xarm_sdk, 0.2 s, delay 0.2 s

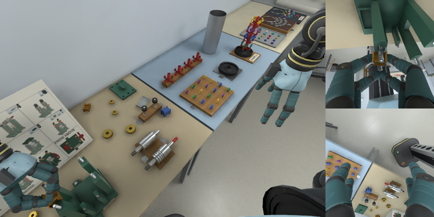R 333 -400 1131, 0 0 -100, -87 50 0, 112, tips 19 -66 131, 19 66 131, -19 66 131, -19 -66 131. L 278 231 1037, -50 -38 -78, 49 -86 11, 20, tips 19 18 130, 19 -18 130, -19 -5 125, -19 5 126. Base. Camera 125 -21 1485, 60 -17 -78, -28 -96 0
right.set_servo_cartesian([332.6, -399.8, 1131.2, 179.8, 0.0, -120.0])
right.set_gripper_position(850)
right.move_thumb(18.6, -65.9, 131.1)
right.move_index(18.6, 65.8, 131.2)
right.move_middle(-18.6, 65.8, 131.2)
right.move_ring(-18.6, -65.8, 131.2)
left.set_servo_cartesian([278.0, 230.9, 1037.1, 172.3, 38.0, 25.0])
left.set_gripper_position(150)
left.move_thumb(18.7, 17.7, 130.0)
left.move_index(18.6, -18.2, 130.3)
left.move_middle(-18.6, -4.6, 125.4)
left.move_ring(-18.6, 5.2, 125.6)
base.move(0.0, 0.0, 0.0)

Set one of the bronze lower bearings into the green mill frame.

right.set_servo_cartesian([332.3, -399.9, 1131.3, 179.8, 0.1, -120.0])
right.move_thumb(18.6, -65.8, 131.2)
right.move_index(18.6, 65.7, 131.2)
right.move_middle(-18.6, 65.7, 131.2)
right.move_ring(-18.6, -65.7, 131.2)
left.set_servo_cartesian([280.8, 230.3, 1030.2, 178.9, 42.5, 29.3])
left.set_gripper_position(38)
left.move_thumb(18.6, -9.1, 117.1)
left.move_index(18.6, 22.7, 101.3)
left.move_middle(-18.6, 19.4, 108.4)
left.move_ring(-18.6, -19.4, 108.5)
base.move(0.1, 0.0, 0.0)
